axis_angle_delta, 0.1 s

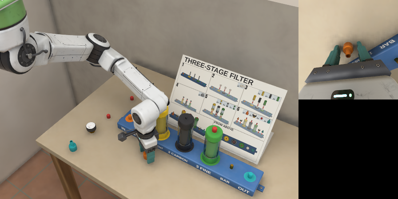R 516 -308 17, 0 0 -100, 61 80 0, 54. Base. Camera -144 -689 1002, 65 35 -68, 45 -89 -3

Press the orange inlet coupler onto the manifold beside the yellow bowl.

position: 0.0 0.0 0.0; rotation: -0.61 0.24 0.75 0.1; gripper: 1.8
base: 0.0 0.0 0.0
